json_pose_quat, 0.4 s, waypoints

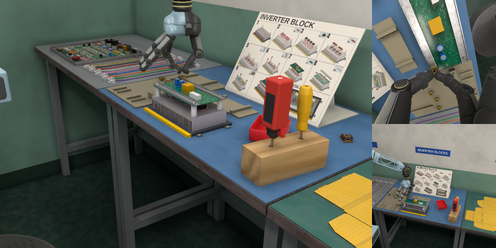R 684 -172 121, 0 0 -100, -86 50 1, 0, tips 0 -12 175, 30 125 157, 0 11 175, -30 125 156. Base. Camera -86 -1140 457, 58 71 -40, 78 -63 0
{"arm": {"position": [0.684, -0.172, 0.121], "rotation": [0.001, 0.498, -0.867, -0.003], "gripper": 0.000, "thumb": [0.000, -0.012, 0.175], "index": [0.030, 0.125, 0.157], "middle": [0.000, 0.011, 0.175], "ring": [-0.030, 0.125, 0.156]}, "base": [0.000, 0.000, 0.000]}

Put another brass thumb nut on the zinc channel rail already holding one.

{"arm": {"position": [0.689, -0.164, 0.132], "rotation": [0.002, 0.578, -0.816, -0.003], "gripper": 0.055, "thumb": [0.000, -0.040, 0.163], "index": [0.030, 0.125, 0.156], "middle": [0.000, 0.037, 0.165], "ring": [-0.030, 0.124, 0.157]}, "base": [0.000, 0.000, 0.001]}
